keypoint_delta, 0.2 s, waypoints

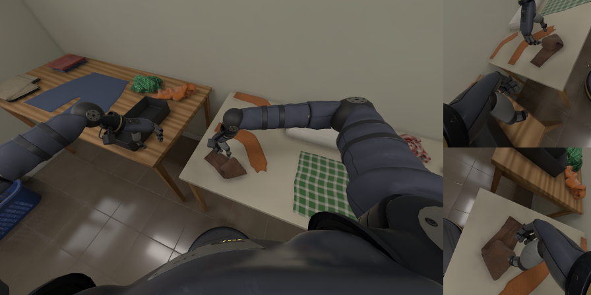R 10 555 354, 28 94 -21, -70 35 62, 40, tips 15 19 125, 21 75 125, 4 75 126, -13 75 121, -27 77 110. L -288 491 369, 0 100 -1, -82 0 -58, 50, tips 15 -14 124, 21 -79 126, 4 -79 125, -13 -79 122, -28 -82 109. Base. Head -12 55. Camera 1467, 0 82 57, 100 0 0

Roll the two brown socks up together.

R522495486478515505471504523t500496500i500504500m500504500r500504500l500504500 L500500500496500497503500502t500500500i500500500m500500500l500500500 B500500500
